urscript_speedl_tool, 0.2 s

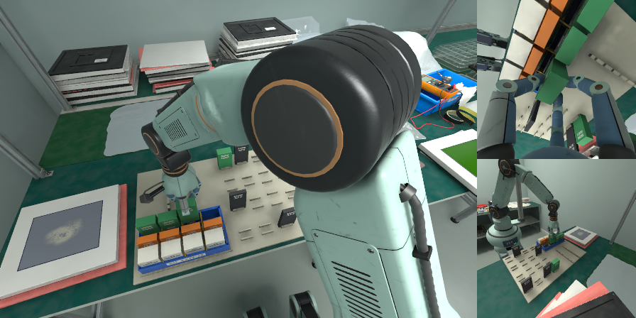R -152 552 313, -2 100 -5, -27 5 96, 30, tips 0 -29 146, 17 12 145, -16 12 145. Base. Camera 1437, 0 75 66, 100 0 0

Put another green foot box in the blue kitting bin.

speedl(in_tool([-0.005, 0.004, 0.091, 0.00, 0.00, 0.00]), a=5)
rq_move(228)
set_thumb([0.000, 0.000, 0.000])
set_index([0.000, 0.000, 0.000])
set_middle([0.000, 0.000, 0.000])
set_base([0.000, 0.000, 0.00])
